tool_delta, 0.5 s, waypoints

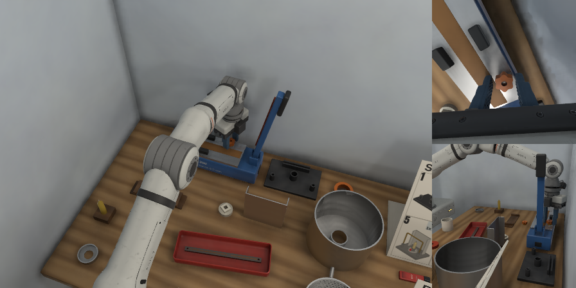R 39 969 813, 0 100 0, 68 0 73, 35. Camera 1062, -1 77 64, 100 1 0

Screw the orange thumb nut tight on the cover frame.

R500500500500500504465
